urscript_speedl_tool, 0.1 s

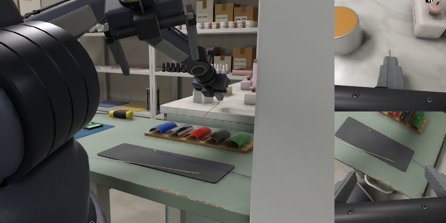R -14 29 562, 19 77 60, 98 -21 -4, 110. L 183 189 1131, 43 60 67, 84 0 -54, 0. Base. Camera 279, 0 21 98, 100 1 0

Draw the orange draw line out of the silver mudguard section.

speedl(in_tool([0.000, 0.000, 0.000, 0.00, 0.00, 0.00]), a=5) # right
rq_move(0) # right
speedl(in_tool([0.000, 0.000, 0.000, 0.00, 0.00, 0.00]), a=5) # left
rq_move(255) # left
set_base([0.000, 0.000, 0.00])
